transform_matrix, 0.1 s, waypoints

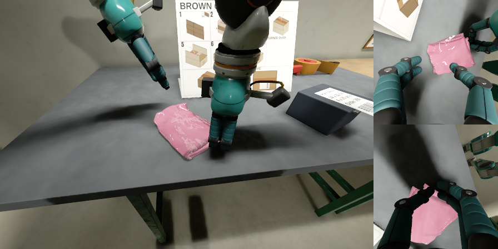R 384 -109 21, 0 -3 -100, -90 43 -2, 4, tips 0 -11 145, 12 11 146, -12 10 146. L 506 14 119, 3 -43 -90, -97 -23 7, 55, tips 0 37 146, 12 -36 146, -12 -36 146. Base. Head -7 40. Camera 192 -10 235, 76 -9 -65, -12 -99 0
right matrix: -0.431 -0.902 0.005 0.384 -0.902 0.431 -0.034 -0.109 0.029 -0.019 -0.999 0.021; gripper: 0.004; thumb: 0.000 -0.011 0.145; index: 0.012 0.011 0.146; middle: -0.012 0.010 0.146
left matrix: 0.243 -0.970 0.034 0.506 -0.874 -0.234 -0.427 0.014 0.422 0.074 -0.904 0.119; gripper: 0.055; thumb: 0.000 0.037 0.146; index: 0.012 -0.036 0.146; middle: -0.012 -0.036 0.146
base: 0.000 0.000 0.000
head: -0.124 0.705

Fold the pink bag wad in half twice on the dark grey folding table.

right matrix: -0.439 -0.898 -0.006 0.386 -0.898 0.439 -0.035 -0.111 0.034 -0.010 -0.999 0.035; gripper: 0.008; thumb: 0.000 -0.014 0.146; index: 0.012 0.014 0.147; middle: -0.012 0.014 0.147
left matrix: 0.243 -0.969 0.034 0.506 -0.877 -0.234 -0.420 0.014 0.415 0.072 -0.907 0.119; gripper: 0.056
head: -0.106 0.691
